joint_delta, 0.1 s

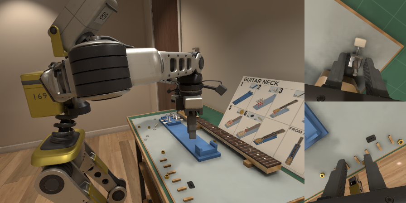R joints 109 65 -108 109 -83 88 58, 413 -310 164, 0 -1 -100, -28 -96 1, 29. L joints 82 26 -99 42 -86 77 -50, 598 276 26, 0 0 -100, 91 41 0, 29. Torso joints 390. Base. Camera 205 -771 402, 19 95 -26, 97 -21 -8

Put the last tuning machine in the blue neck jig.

L500500500500500500500471 B500500500
